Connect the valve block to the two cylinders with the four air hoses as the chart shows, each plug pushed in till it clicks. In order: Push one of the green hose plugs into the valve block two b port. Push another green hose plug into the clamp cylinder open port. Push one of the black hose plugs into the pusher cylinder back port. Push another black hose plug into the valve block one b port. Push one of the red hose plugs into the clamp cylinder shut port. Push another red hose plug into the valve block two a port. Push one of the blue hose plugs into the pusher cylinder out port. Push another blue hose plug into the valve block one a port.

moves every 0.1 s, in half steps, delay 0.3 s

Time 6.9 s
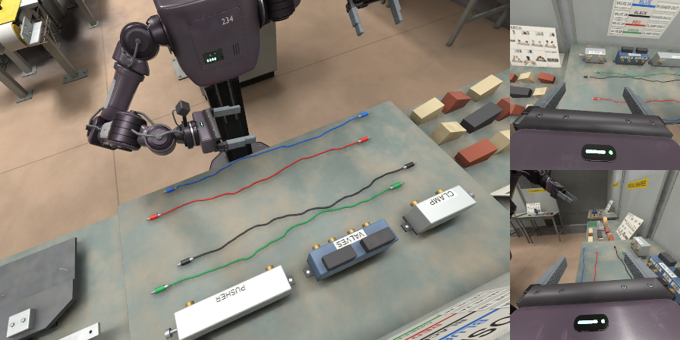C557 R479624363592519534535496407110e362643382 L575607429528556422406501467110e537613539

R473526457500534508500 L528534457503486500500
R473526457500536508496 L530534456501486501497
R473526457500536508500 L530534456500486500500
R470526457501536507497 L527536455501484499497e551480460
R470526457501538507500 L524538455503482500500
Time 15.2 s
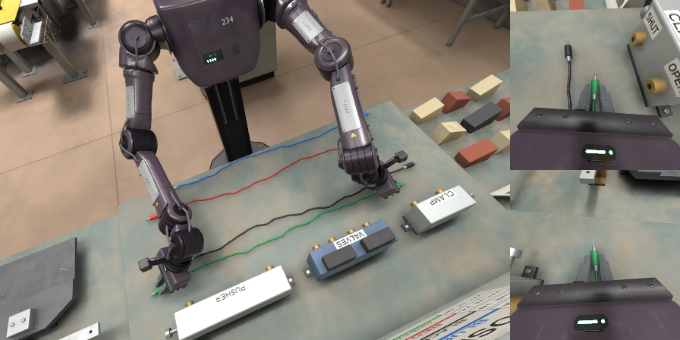C557 R408695274444574461443500582014e390646372 L593695350567573513518501402014e540612407

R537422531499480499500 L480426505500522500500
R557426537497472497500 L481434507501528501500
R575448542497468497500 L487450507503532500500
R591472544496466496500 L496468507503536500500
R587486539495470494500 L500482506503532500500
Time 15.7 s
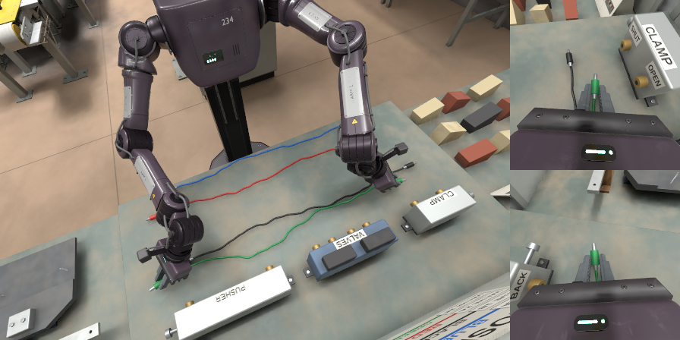C557 R413684277448573456436501576016e385647374 L590685349568573505507500400014e549602412

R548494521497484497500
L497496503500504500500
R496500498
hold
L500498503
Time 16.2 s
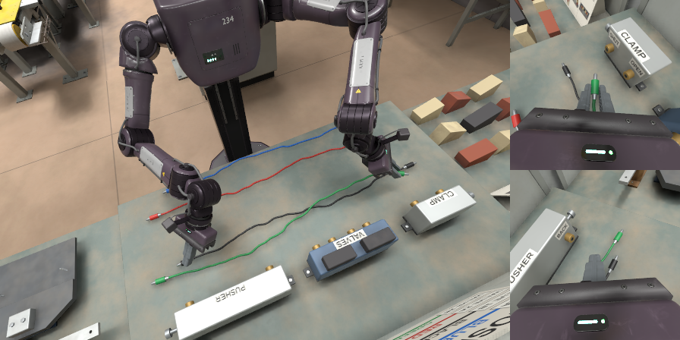C557 R432676287464573441418506557000e384651378 L588676351567573488481502402014e560593422

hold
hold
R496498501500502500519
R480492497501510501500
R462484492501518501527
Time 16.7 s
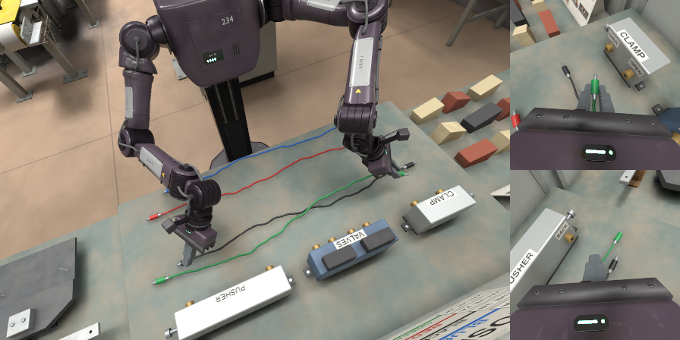C557 R432676287465573441418506557000e384651378 L588676350567573488481502402014e560593422

R445484489501526501500
R435488487503530503533
R437498488504530504500
R445512491503526503510
R461524493501520501500
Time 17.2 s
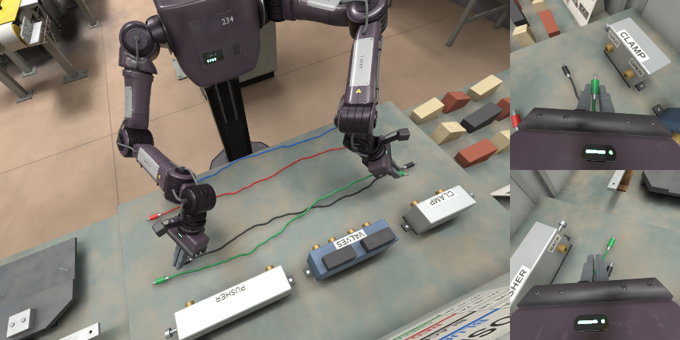C557 R425674285457573447426504567010e384649376 L588676350567573488481502402014e560593422

R472532496501514501500
R482530498501508501500
R487524501500506500500
R490516501500504500500
R493512501500504500503
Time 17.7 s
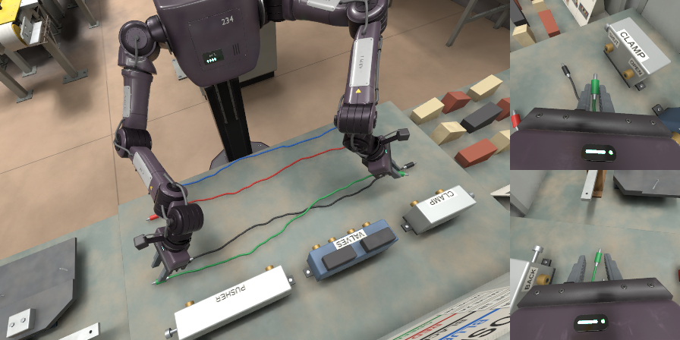C557 R411679281445573460442501582035e385647374 L588676350567573488481502402014e560593422

R496510501
R496508501500502500500
R496504501
R497502503
hold
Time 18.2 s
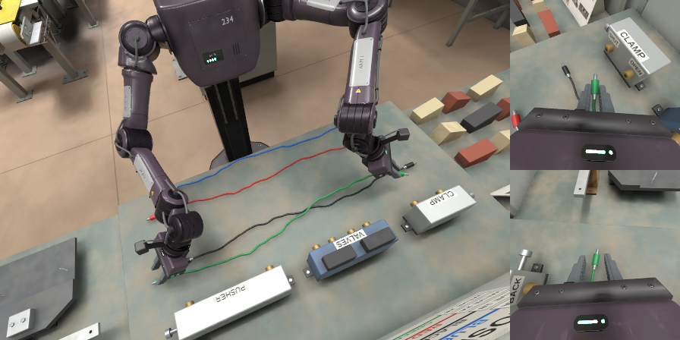C557 R409684281443573463446500584035e385647374 L588676350567573488481502402014e560593422

hold
hold
R496520498500504500500
R492542494500508500500
R493546496 L499498501
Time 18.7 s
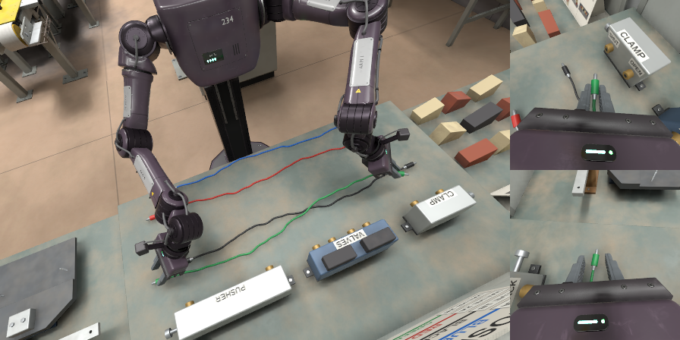C557 R408685281443573463447500584038e385647374 L588676350567573488481502402014e560593422

R497534500
R497518503
hold
hold
R500498503500500500462
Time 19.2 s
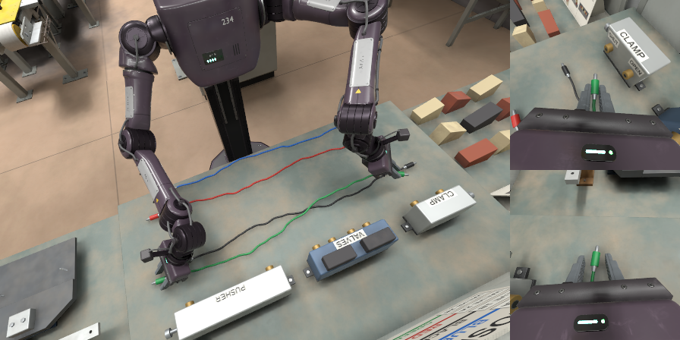C557 R407695279441573466450500586038e388647374 L588676350567573488481502402014e560593422

hold
hold
hold
hold
hold
hold
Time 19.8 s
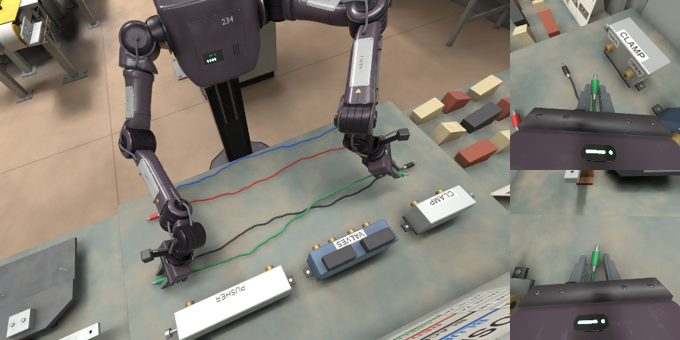C557 R407695279441573466450500586024e388648374 L588676350567573488481502402014e560593422

hold
R507468507500494500500 L500500503500508500500
R519438512500486500500 L501502501500516500500
R539424518497480500500 L503502503500520500500
R557426526496474498500 L503502503501524499500
R573448530497468497500 L504504502501528499500
